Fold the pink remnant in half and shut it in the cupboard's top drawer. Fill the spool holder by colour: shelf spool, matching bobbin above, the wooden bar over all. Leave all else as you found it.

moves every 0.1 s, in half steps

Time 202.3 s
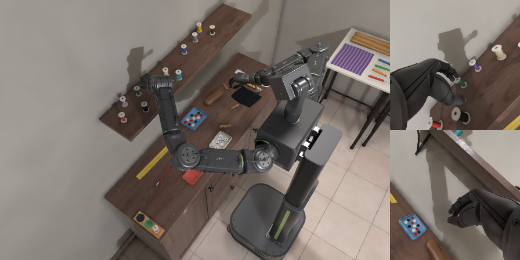C557 R525831536453587515417450526004t512531605i520547605m505548605r491534556l482533550e635793552 L426764483483597520563526427040t513487604i520435605m506434605r491466555l482468550e470757390

L414530562
L434532546
L462524524
L482514508
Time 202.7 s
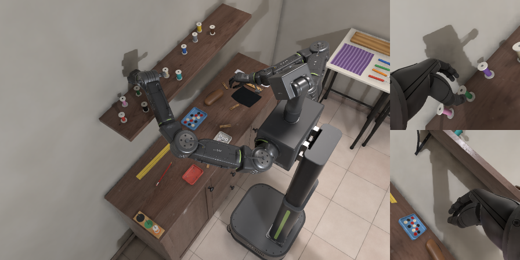C557 R525832537453587515417450526004t512531605i520547605m505548605r491534556l482533550e635793552 L414768492483596520563527427040t513487604i520435605m506434605r491466555l482468550e468759403

hold
hold
hold
hold
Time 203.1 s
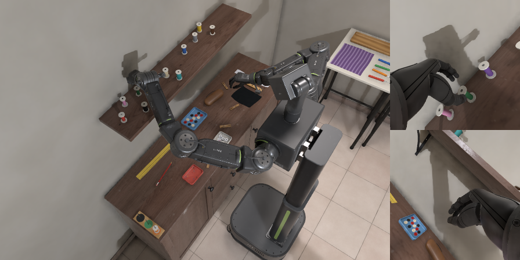C557 R525831536453587515417450526004t512531605i520547605m505548605r491534556l482533550e635793552 L413769492482596521563527427040t513487604i520435605m506434605r491466555l482468550e468760404

hold
L501500496
L501498494
L499498494
